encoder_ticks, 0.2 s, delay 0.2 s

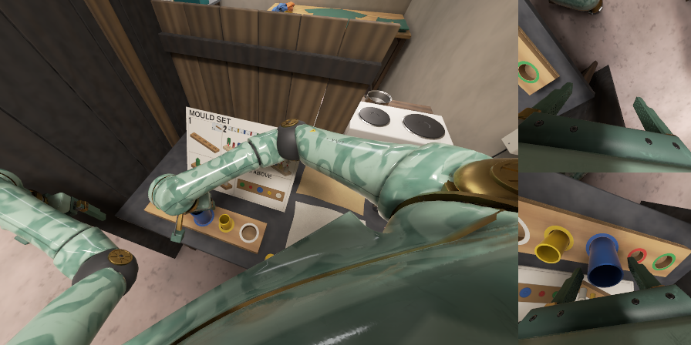R joints 69 4 -96 93 83 -106 143, 405 37 95, 25 -6 -97, 30 96 2, 80. L joints 44 -10 35 86 90 147 84, 496 355 131, 0 0 -100, 0 100 0, 110. Torso joints 380. Base. Head -28 55. Camera 115 -33 626, 50 -26 -82, -46 -89 0
2836,2098,954,3102,2993,841,3677,80,2549,1932,2448,3023,3071,3718,3006,110,380,0,0,2048,1733,2677

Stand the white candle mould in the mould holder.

2913,2095,968,3187,3114,760,3774,80,2549,1932,2448,3023,3071,3718,3007,110,380,0,0,2048,1733,2677
